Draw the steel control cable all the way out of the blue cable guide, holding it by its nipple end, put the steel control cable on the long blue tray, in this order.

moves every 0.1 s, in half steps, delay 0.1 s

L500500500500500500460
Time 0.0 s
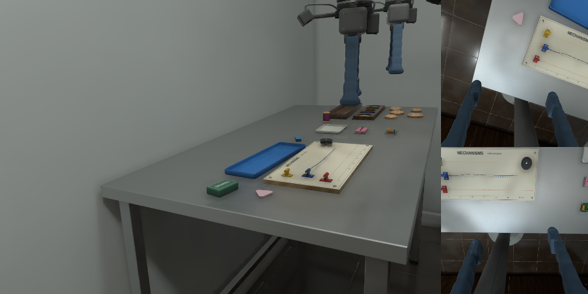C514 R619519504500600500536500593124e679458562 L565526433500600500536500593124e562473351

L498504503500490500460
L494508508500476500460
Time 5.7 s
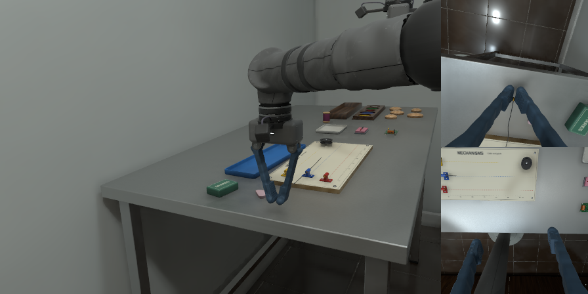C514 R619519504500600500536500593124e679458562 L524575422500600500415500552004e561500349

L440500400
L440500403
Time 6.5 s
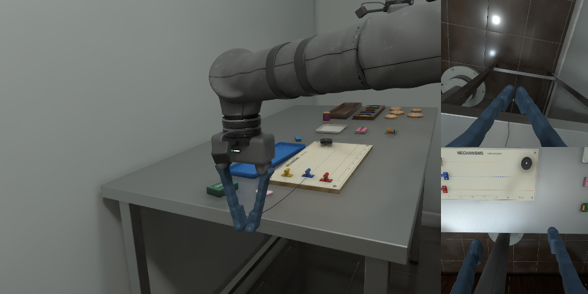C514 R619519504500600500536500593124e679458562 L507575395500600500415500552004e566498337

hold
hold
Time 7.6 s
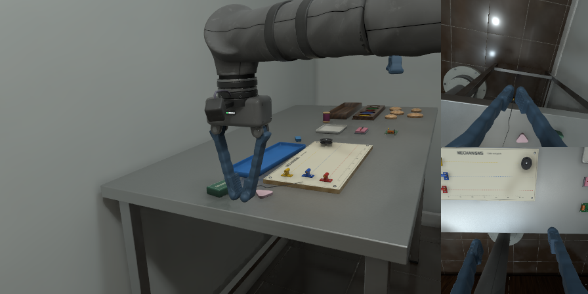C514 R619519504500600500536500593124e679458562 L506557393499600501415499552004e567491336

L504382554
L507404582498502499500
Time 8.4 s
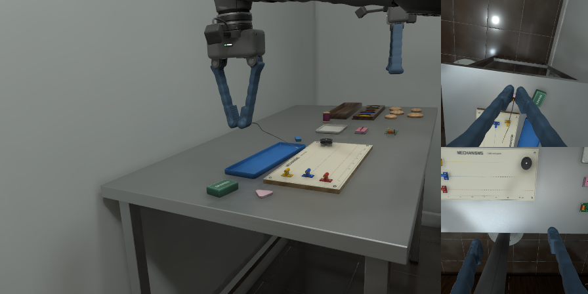C514 R619519504500600500536500593124e679458562 L508533421500600500416500554004e559481357

L509514642500504500500
L509512642
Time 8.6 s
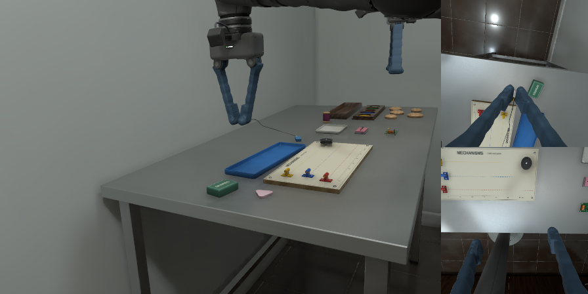C514 R619519504500600500536500593124e679458562 L508535435500600500416500555004e556481371

L508512644e497510631
L508512644502502501500
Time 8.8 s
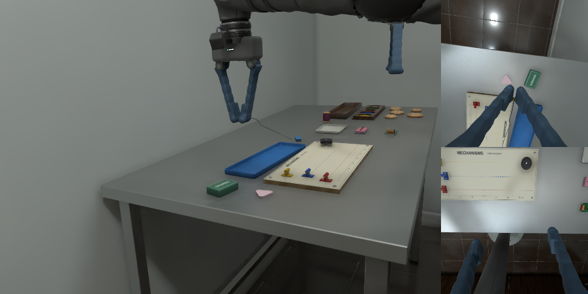C514 R619519504500600500536500593124e679458562 L509535444501600499417501556004e556481377

L509512642502504501500
L508510641
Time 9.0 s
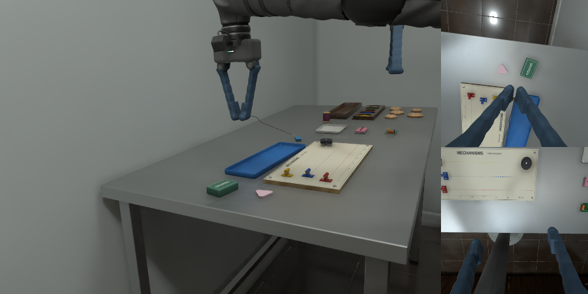C514 R619519504500600500537500593124e679458562 L510536455501600499417501556004e556481388

L508510634
L506510623501502503500
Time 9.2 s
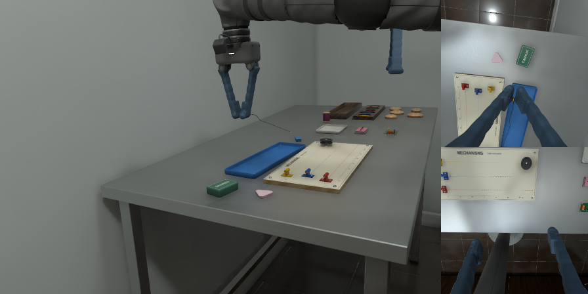C514 R619519504500600500536500593124e679458562 L510537467501600500418501557004e558482400

L505508598501502503500
L503506573
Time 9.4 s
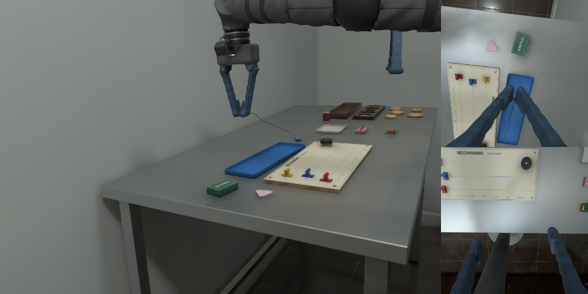C514 R619519504500600500537500593124e679458562 L511538479501600500418501557004e563482418

L502504543501502503500
hold
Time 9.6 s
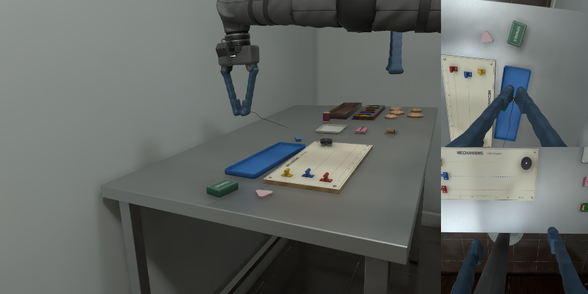C514 R619519504500600500537500593124e679458562 L512538484501600500418501558004e565482421

hold
hold
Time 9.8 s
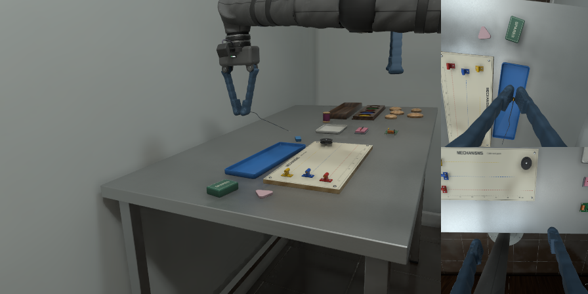C514 R619519504500600500536500593124e679458562 L512539487500600500419500558004e567482425

hold
hold
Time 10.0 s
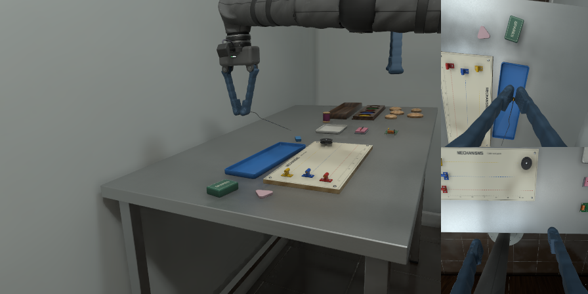C514 R619519504500600500536500593124e679458562 L512539487500600500419500558004e567482425

hold
hold
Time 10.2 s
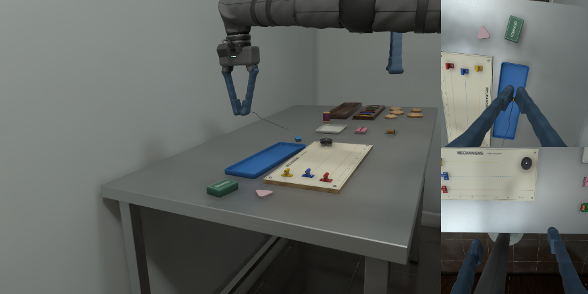C514 R619519504500600500536500593124e679458562 L512539487500600500419500558004e567482425

hold
hold
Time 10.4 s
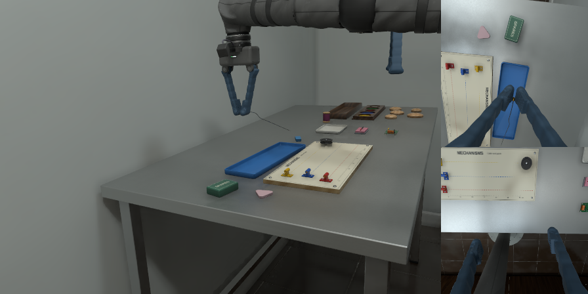C514 R619519504500600500536500593124e679458562 L512539487500600500419500558004e567482425

hold
hold
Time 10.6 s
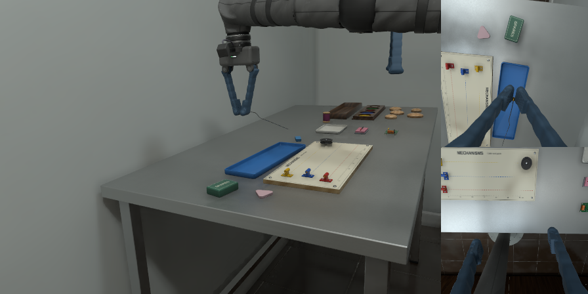C514 R619519504500600500536500593124e679458562 L512539487500600500419500558004e567482425

hold
L500514500
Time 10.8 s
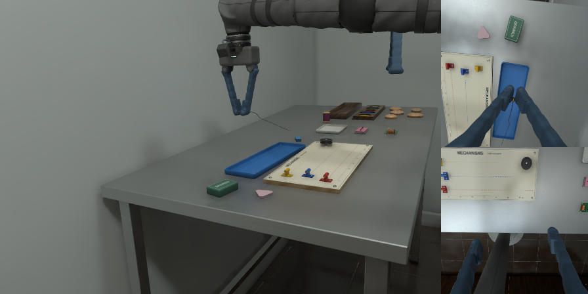C514 R619519504500600500536500593124e679458562 L512539487500600500419500558004e567482425

L498530499
L498554496
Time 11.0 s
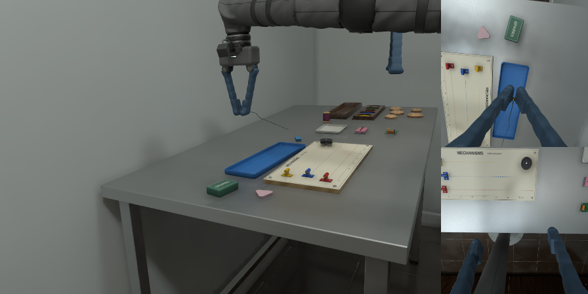C514 R619519504500600500536500593124e679458562 L512540487500600500419500558004e567483425

L496572495
L497586493
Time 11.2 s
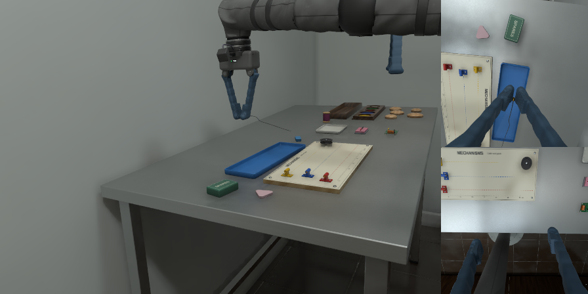C514 R619519504500600500537500593124e679458562 L511543486500600500419500558004e567484424

L497592493
L497594493
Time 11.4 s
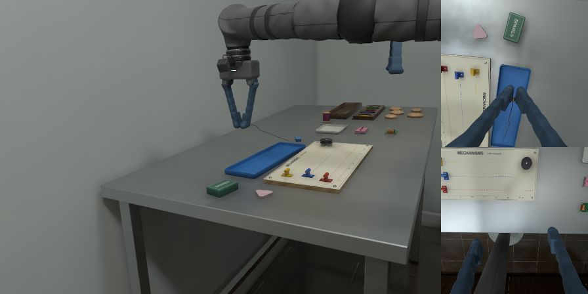C514 R619519504500600500536500593124e679458562 L511549486500600499419500558004e566487423

L496594495
L498592496
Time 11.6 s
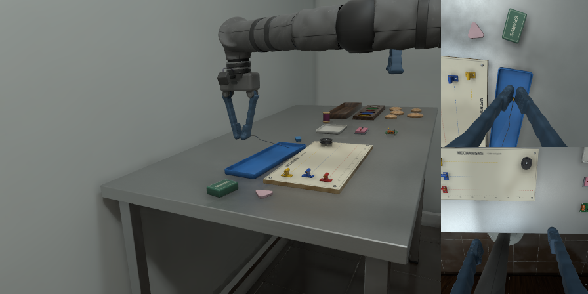C514 R619519504500600500536500593124e679458562 L511557485500600499419500558004e565492422

L498586499
L500574500
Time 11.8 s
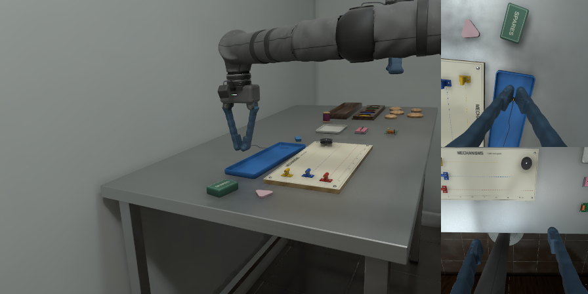C514 R619519504500600500537500593124e679458562 L511566485500600500419500558004e565498422

L500562500
L498550499
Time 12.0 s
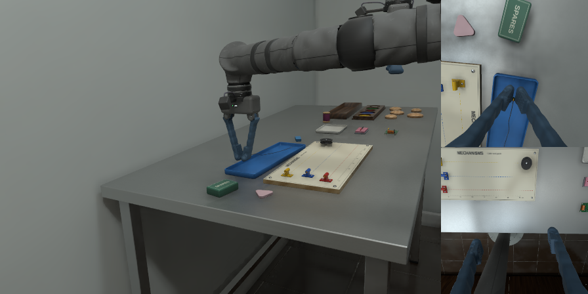C514 R619519504500600500537500593124e679458562 L511572485500600500419500558004e566501423

L500536500
L500524500
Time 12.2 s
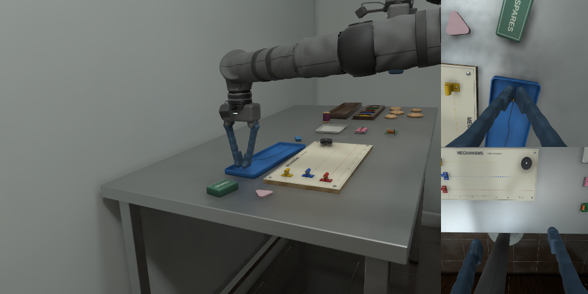C514 R619519504500600500537500593124e679458562 L511575485500600500419500558004e566502423

hold
hold
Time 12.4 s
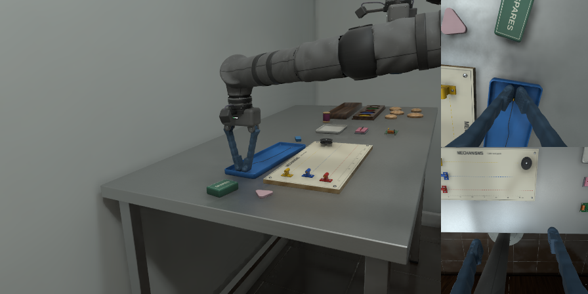C514 R619519504500600500536500593124e679458562 L511578485500600500419500558004e567503424

hold
hold
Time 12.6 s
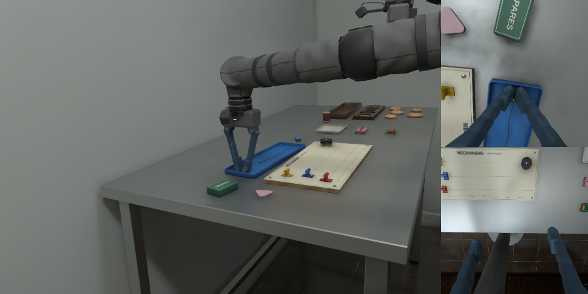C514 R619519504500600500536500593124e679458562 L511578485500600500419500558004e567503424

L500500500501500498510
L500500500501500498508
hold
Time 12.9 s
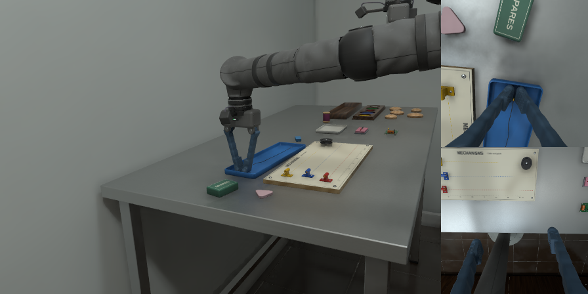C514 R619519504500600500536500593124e679458562 L511578485500600500419500558004e567503424

L500500500500500500500
hold
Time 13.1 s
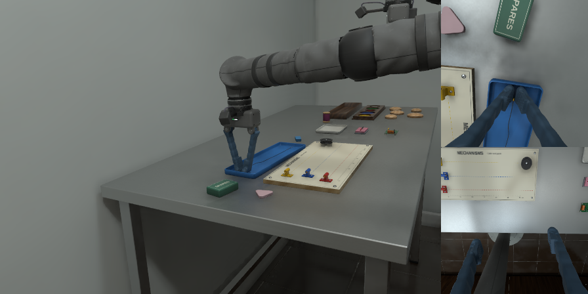C514 R619519504500600500536500593124e679458562 L511578485500600500419500558007e567503424

hold
hold
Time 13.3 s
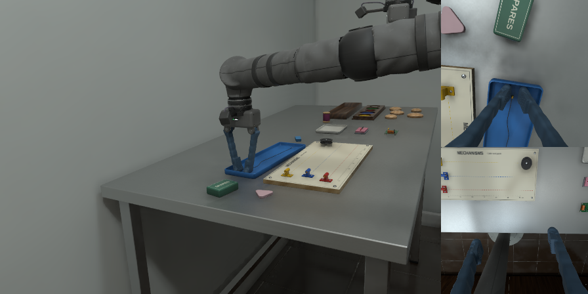C514 R619519504500600500536500593124e679458562 L511578485500600500419500558014e567503424

hold
L500484500500500500530
L500464500
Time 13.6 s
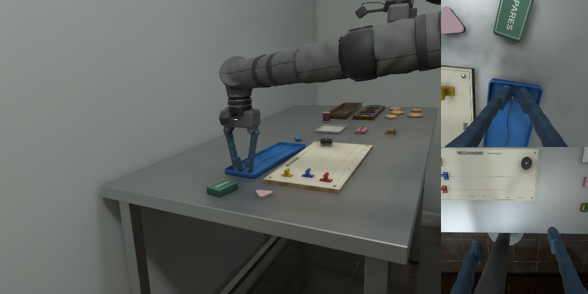C514 R619519504500600500536500593124e679458562 L511578485500600500419500558014e567503424

L500432500
L500408500
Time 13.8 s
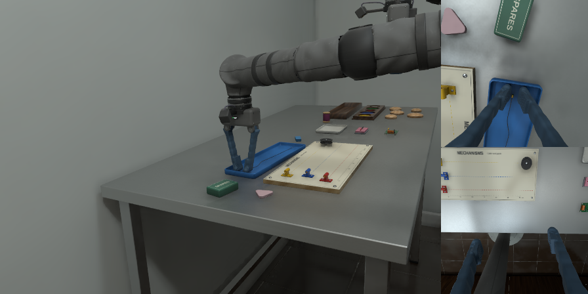C514 R619519504500600500536500593124e679458562 L511576485500600500419500558014e567502423

L500390500e489446488
L500386500
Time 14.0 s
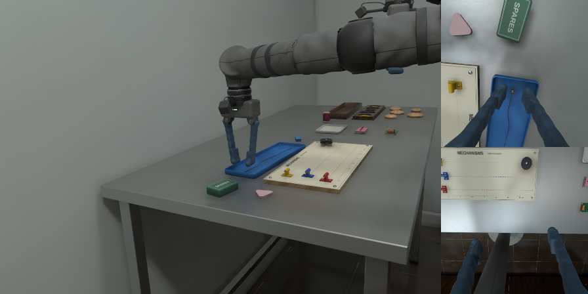C514 R619519504500600500536500593124e679458562 L511570485500600500419500558042e565499422

L502402501
L500426500
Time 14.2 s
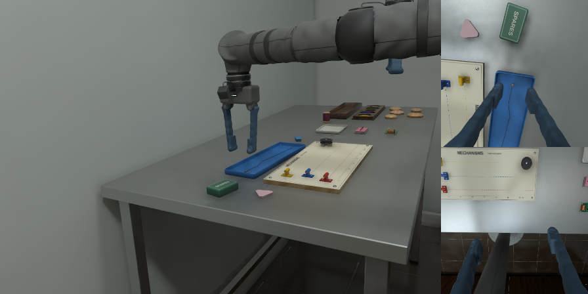C514 R619519504500600500536500593124e679458562 L510560485500600500419500558044e565494421

L501456498
hold
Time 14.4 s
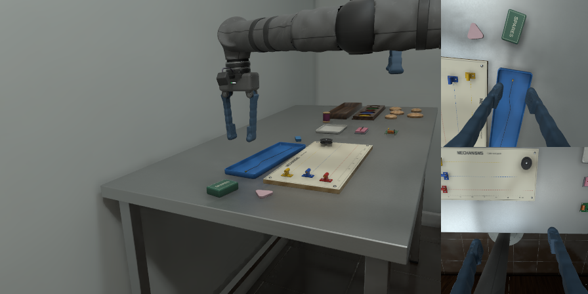C514 R619519504500600500537500593124e679458562 L511553485500600500419500558044e565490421

hold
L500498500
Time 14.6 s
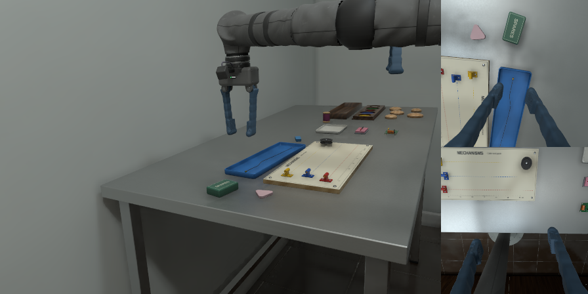C514 R619519504500600500537500593124e679458562 L511551485500600500419500558044e565489421

hold
hold
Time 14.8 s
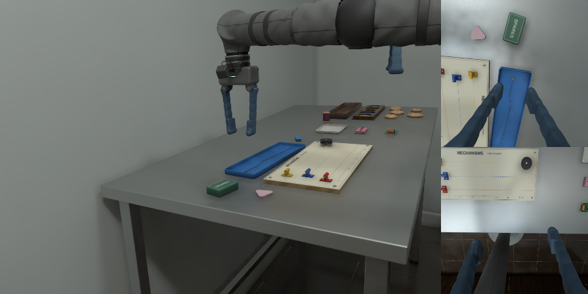C514 R619519504500600500537500593124e679458562 L511551485500600500419500558044e565489421

hold
hold
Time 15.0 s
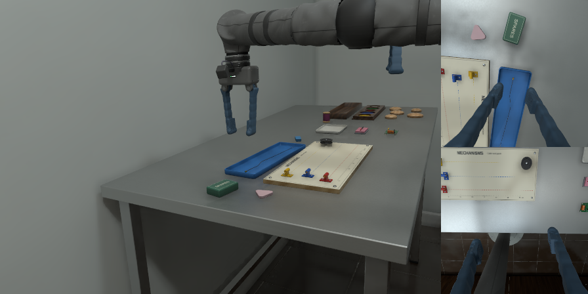C514 R619519504500600500536500593124e679458562 L511551485500600500419500558044e565489421

hold
hold
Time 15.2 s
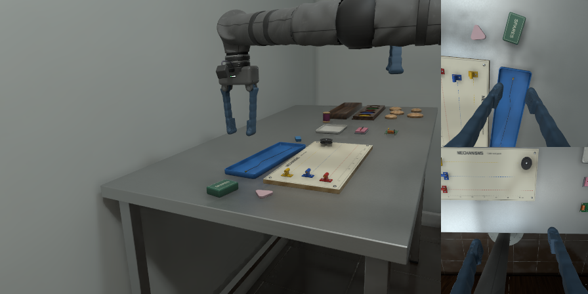C514 R619519504500600500536500593124e679458562 L511551485500600500419500558044e565489422

hold
hold
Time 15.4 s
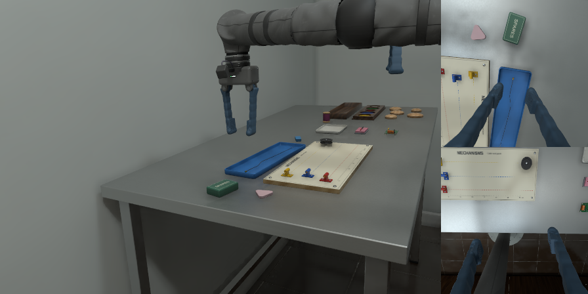C514 R619519504500600500536500593124e679458562 L511551485500600500419500558044e565489422

hold
